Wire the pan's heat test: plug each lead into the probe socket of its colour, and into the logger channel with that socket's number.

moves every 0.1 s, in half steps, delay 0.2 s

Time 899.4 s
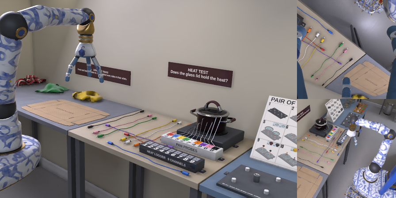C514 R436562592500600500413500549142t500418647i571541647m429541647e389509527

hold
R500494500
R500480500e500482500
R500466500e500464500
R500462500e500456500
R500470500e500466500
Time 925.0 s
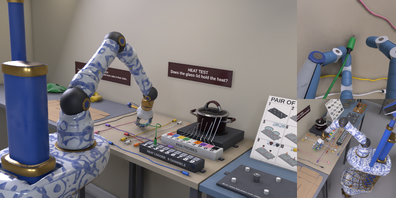C514 R495639671481575563573468560026t500492647i540523647m493505647e469526602

hold
hold
R499500501501500501500
hold
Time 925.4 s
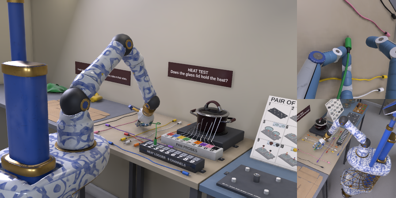C514 R496638671480567571574463556026t500492647i540523647m493505647e473528600

hold
Ri487493500
Ri490494504
Ri490494504
Ri489494503
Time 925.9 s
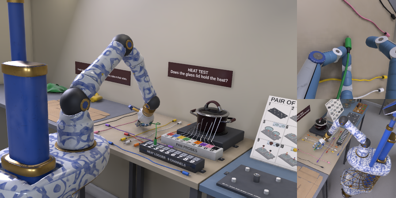C514 R496638672479567571574463556023t500492647i536521647m493505647e474528600

Ri485491499
Ri483490497
Ri484491496
hold
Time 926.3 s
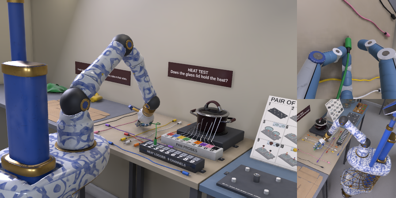C514 R496638672479567571574463556014t500492647i525514651m493505647e474528600

hold
Ri495497498
Rt500501499i492495497
Rt500502499i490494496m502499499
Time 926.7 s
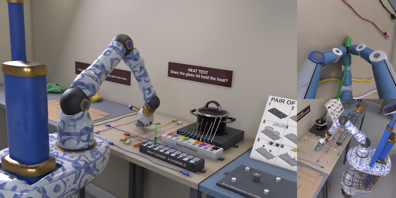C514 R496638672479567571574463556004t500491647i511507648m492504647e474528600

R500498497i489493495m503499498
R500492497t500503499i489493494m504500498
R501482499499502501500t500504498i488493492m506500497
R502468496494504503500
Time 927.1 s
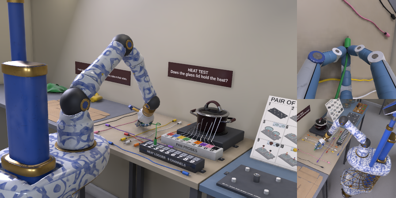C514 R496638671479567571574463556003t500491647i509505648m491503647e474528600

R506458486490508507500
R517456465484514512500
R527456441477522519500
R536460419470528523500
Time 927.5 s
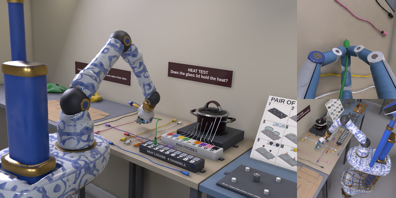C514 R497631669480570569578469554002t500491647i508505647m492504646e470521596

R542466405465534525500
R547468398464538523500
R547468395463538522500
R550470395463540519500e483484488
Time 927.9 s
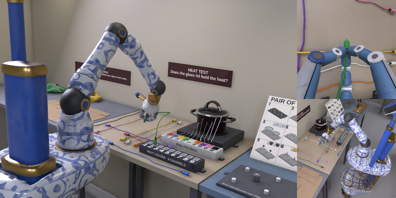C514 R504624654481579558590490543002t500491647i508505647m492504646e468515590

R552472398464542517500
R559474405463542516500
R569478410463542513500
R580484419463544510500
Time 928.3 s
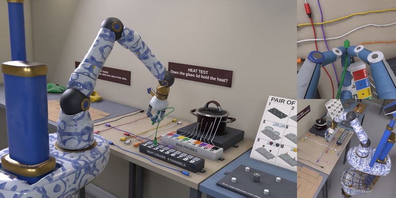C514 R516618629484591539599513510002t500491647i508505647m492504646e465511586

R588486430464544509500
R595488449464544506500
R599494467466544502500e548566545
R587504487469542499500
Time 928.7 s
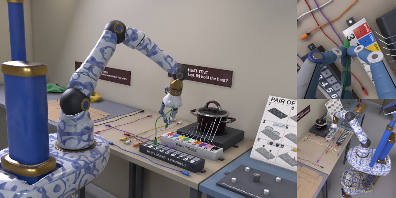C514 R531614614486597522596519479002t500491647i508505647m492504646e469515589

R568514499473536498500
R542522504480528497500
R520528503486522497500
R506524503490516498500
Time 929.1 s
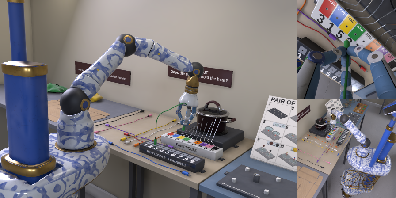C514 R549615609489599503585511448002t500491647i508505647m492504646e479529597

R501516501494508497500
hold
R497502500
R499500501500500500500
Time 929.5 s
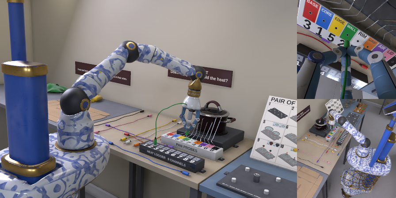C514 R551620609490599496578505438002t500491647i508505647m492504646e480534601

R500500500
R500500500
R500504506497500497500
R498506513492500494500
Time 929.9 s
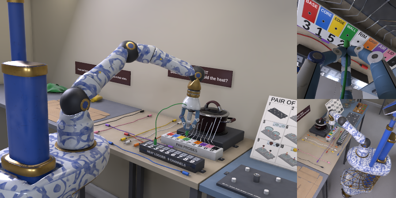C514 R551620610490599496578505438002t500491647i508505647m492504646e480534601

R498510513
R498512507494500497500
R500510500
R500508500
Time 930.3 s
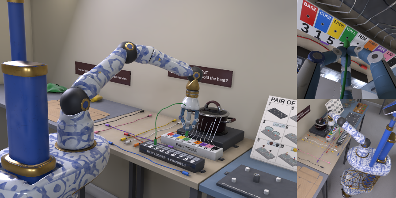C514 R551622611493599492578501437002t500491647i508505647m492504646e479536604

hold
R500502500
Rt500501500i501500500m502501500
Rt500502500m503501501
